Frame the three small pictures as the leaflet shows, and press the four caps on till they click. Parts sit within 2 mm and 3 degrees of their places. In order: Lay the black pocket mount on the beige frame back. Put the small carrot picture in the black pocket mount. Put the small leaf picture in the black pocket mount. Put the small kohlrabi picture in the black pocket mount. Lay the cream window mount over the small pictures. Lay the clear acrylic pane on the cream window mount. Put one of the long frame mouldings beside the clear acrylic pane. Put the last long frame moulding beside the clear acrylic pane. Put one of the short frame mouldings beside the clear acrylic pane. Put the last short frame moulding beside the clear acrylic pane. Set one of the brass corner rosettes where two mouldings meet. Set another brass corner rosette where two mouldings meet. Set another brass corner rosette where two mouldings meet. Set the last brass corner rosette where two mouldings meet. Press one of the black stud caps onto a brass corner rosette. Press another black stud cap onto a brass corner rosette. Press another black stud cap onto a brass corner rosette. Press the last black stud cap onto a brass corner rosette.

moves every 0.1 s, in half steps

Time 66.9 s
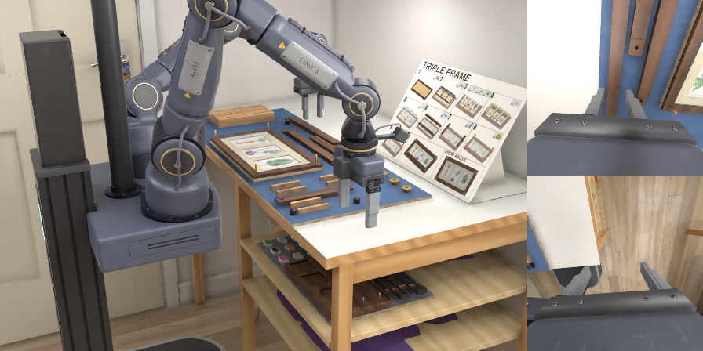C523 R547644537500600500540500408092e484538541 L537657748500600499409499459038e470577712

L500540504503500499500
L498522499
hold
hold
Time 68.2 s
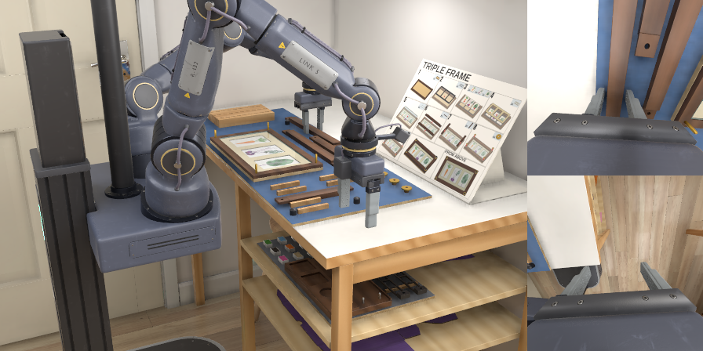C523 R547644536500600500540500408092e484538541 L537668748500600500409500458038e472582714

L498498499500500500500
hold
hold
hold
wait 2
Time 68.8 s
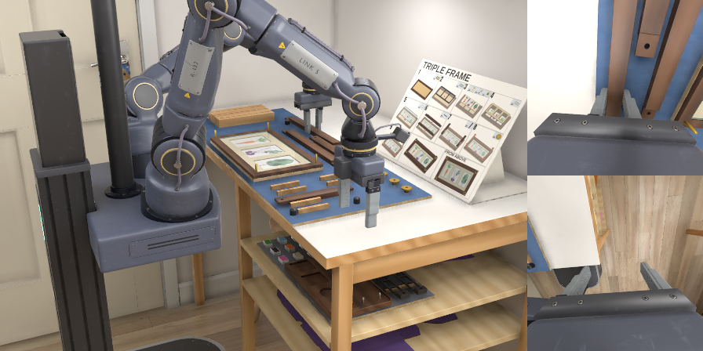C523 R547644536500600500540500408092e484538541 L537668748500600500409500458027e472582714

L498478499
L498452499
L495424496
L488414487
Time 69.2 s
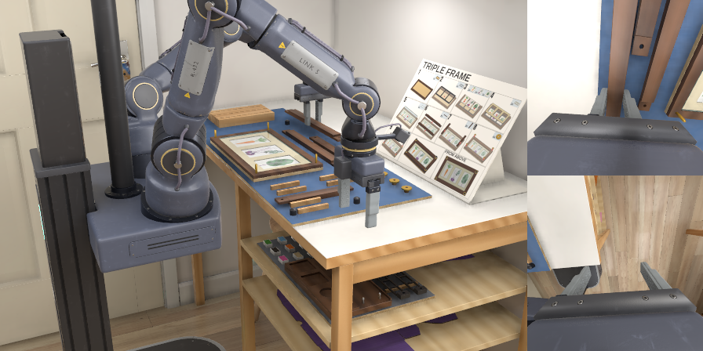C523 R547644537500600500540500408092e484538541 L537661748500600500409500458027e470578713

L465436464
L440470439
L428488428
L427496425498502499500
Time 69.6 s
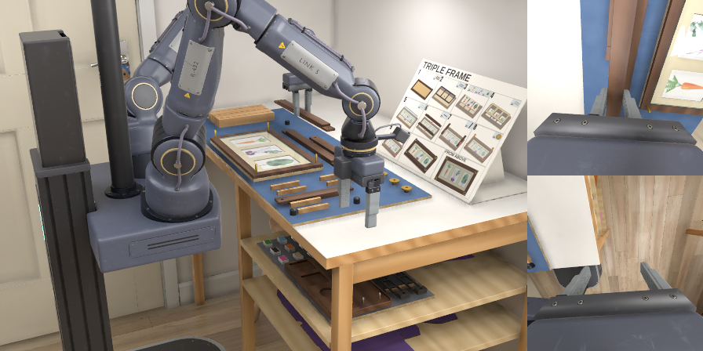C523 R547644536500600500540500408092e484538541 L526650737500600501409501458027e459561709

L428498426
L427498425
L427498425
L427498425499502502500
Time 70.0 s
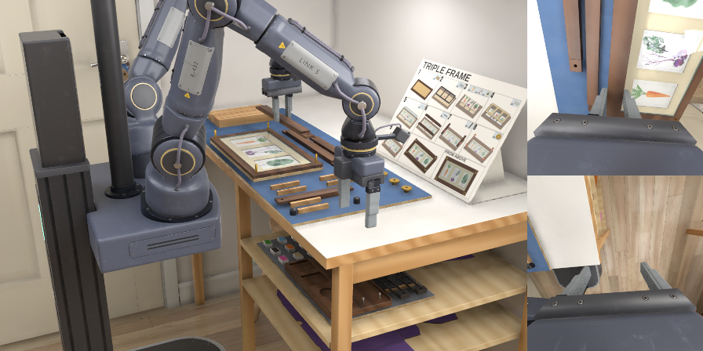C523 R547644536500600500540500408092e484538541 L511650721501600500409501459027e446549703

L427498425
L428498426
L428498428
L428498428
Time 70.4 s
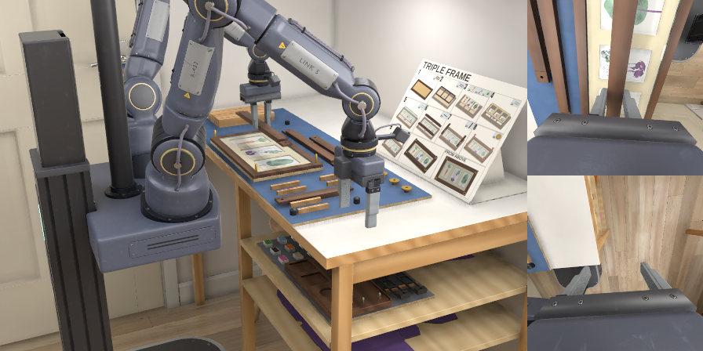C523 R547644536500600500540500408092e484538541 L495650704500600500409500459027e435542697

L429498429
L431498429
L440502439500502500500
L454508454
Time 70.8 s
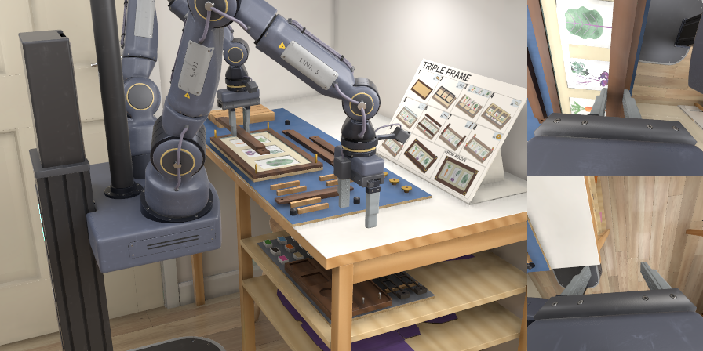C523 R547644536500600500540500408092e484538541 L481650690501600501408501460027e424537691

L474520474
L490526492
L498518499
hold
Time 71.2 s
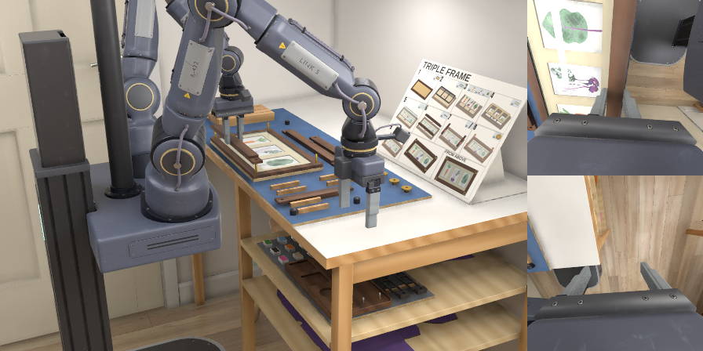C523 R547644537500600500540500408092e484538541 L478655686500600500408500460027e426537691

hold
hold
hold
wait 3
L497504501
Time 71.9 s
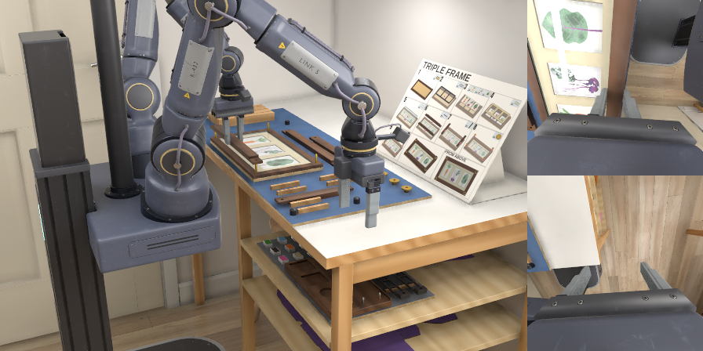C523 R547644536500600500540500408092e484538541 L478655686500600500408500460027e426537691

L495508502500498500500
L495510502
L497510501
L498516499
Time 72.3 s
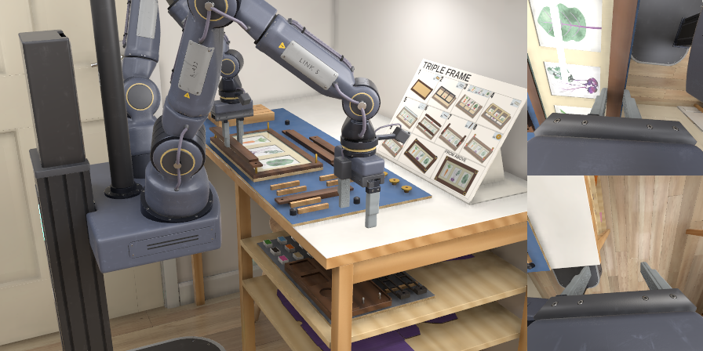C523 R547644536500600500540500408092e484538541 L477658687500600501408500460027e428538692

L496522499
L496524499
L496522499
L496512499
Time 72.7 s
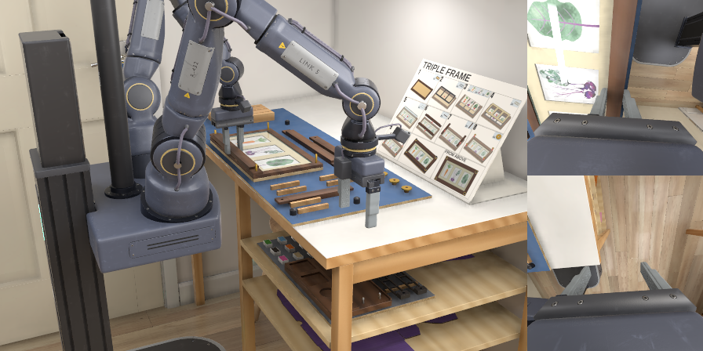C523 R547644536500600500540500408092e484538541 L477663687500600501408501460027e433539693

L496504499
hold
hold
L496500500499500502512
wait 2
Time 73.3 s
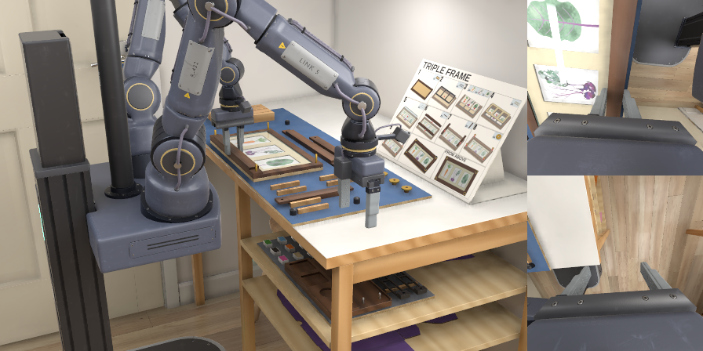C523 R547644536500600500540500408092e484538541 L477663687500600500408500460027e433540694

hold
hold
hold
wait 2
L498476499
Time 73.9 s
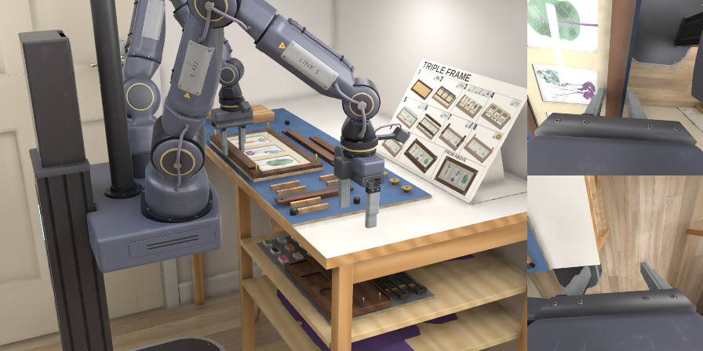C523 R547644536500600500540500408092e484538541 L477663687499600500408499460039e433540694

L504452501501500498495
L525440512
L551446523
L575468532
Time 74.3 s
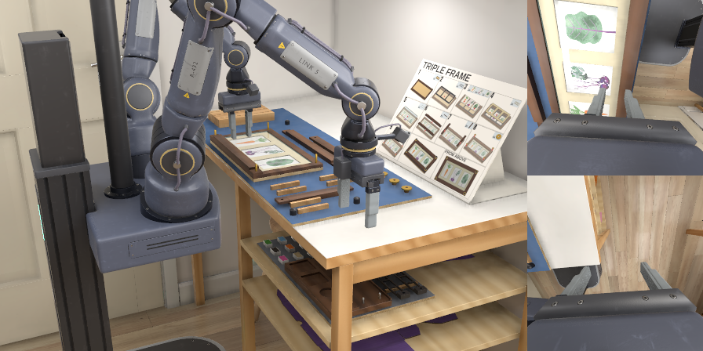C523 R547644536500600500540500408092e484538541 L485651690500600500408501460034e427538692

L592488539
L595500542
L595500542500500500500
L596500541
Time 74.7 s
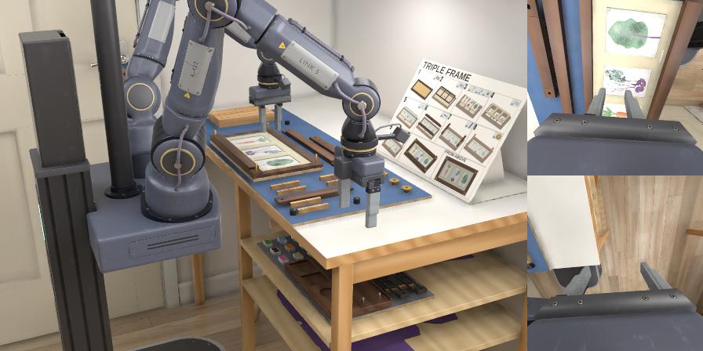C523 R547644536500600500540500408092e484538541 L506650699499600500408499460034e442544697

L596498541
L596498541
L594502540
L575516532
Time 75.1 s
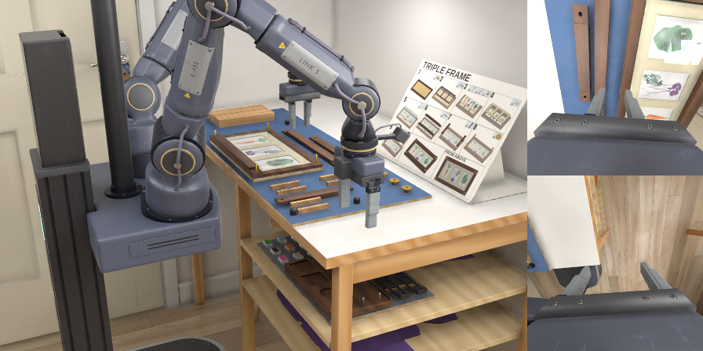C523 R547644536500600500540500408092e484538541 L527651708499600500408499460034e457553700

L555530524
L527536513
L507536505
L497520501
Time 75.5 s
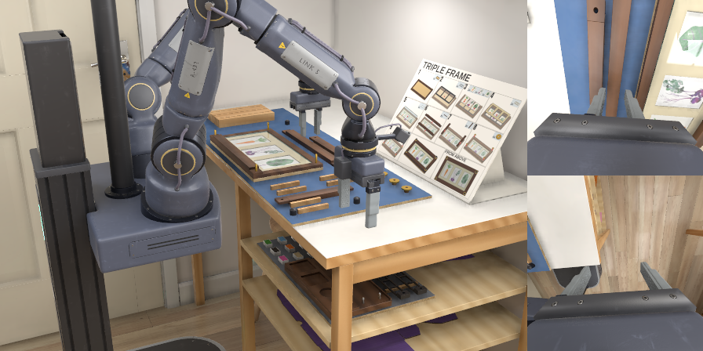C523 R547644536500600500540500408092e484538541 L533659710499600500408499460034e465560702

L497506501
hold
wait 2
L498504499
L497510501
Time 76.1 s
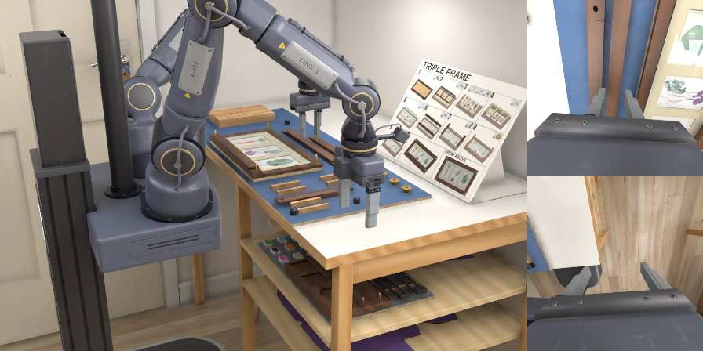C523 R547644536500600500540500408092e484538541 L533659710500600500408500460034e465561702

L497516501
L499516502
L500518500
L498518499
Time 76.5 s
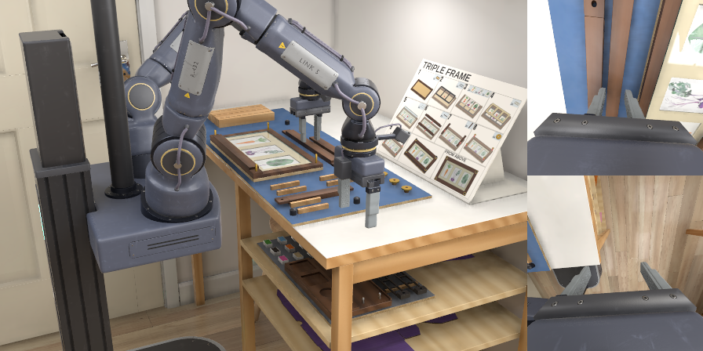C523 R547644536500600500540500408092e484538541 L533663710500600500408500460034e467563702

L498512499
hold
hold
hold
L498500499
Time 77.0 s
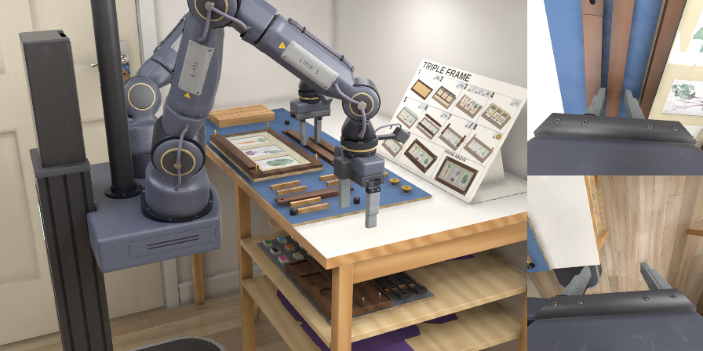C523 R547644536500600500540500408092e484538541 L533665710500600500408500460034e467563703

L497502501
L497506501
L498508499
L498514499
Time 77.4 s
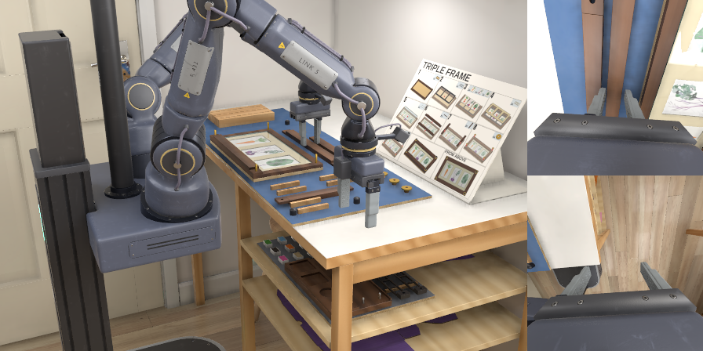C523 R547644536500600500540500408092e484538541 L533665711501600500408501460033e468563703

L498518499
L496518499499500502467
hold
hold
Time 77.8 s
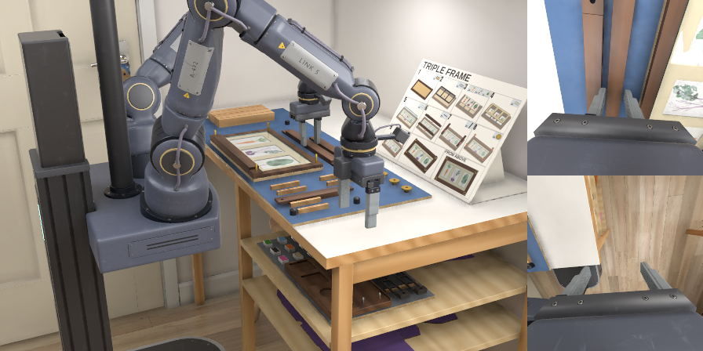C523 R547644536500600500540500408092e484538541 L533665711502600501408502460033e467563703

R499498502 L496518499
hold
hold
hold
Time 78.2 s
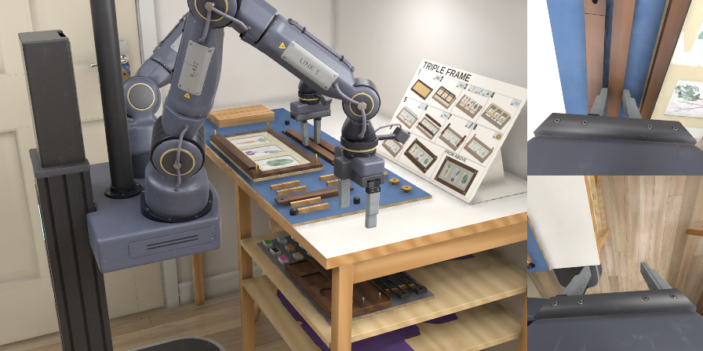C523 R547644536500600500540500408092e484538541 L534665711502600501408502460027e468563703

hold
L493512497
L491506496
L491502496
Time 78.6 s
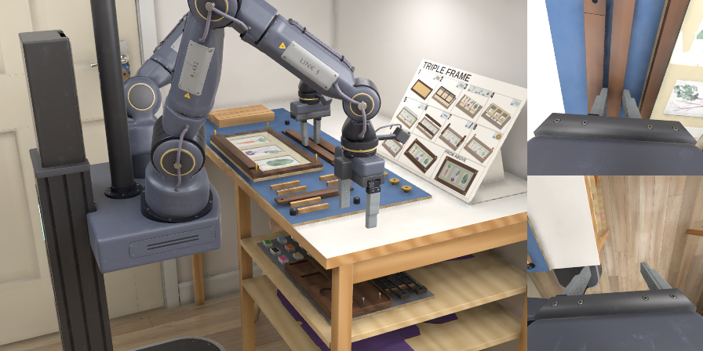C523 R547644537500600500540500408092e484538541 L533665711501600501408501460027e467563703

L491500496
L491498496
L491498496500500500510
L494498498500500500509
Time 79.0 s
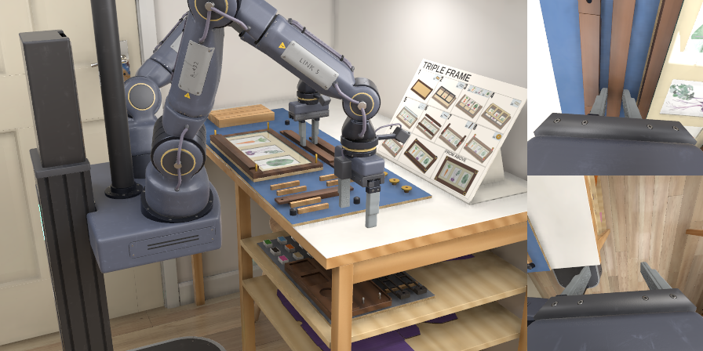C523 R547644537500600500540500408092e484538541 L532665710500600500408500460027e467563703

hold
hold
hold
hold
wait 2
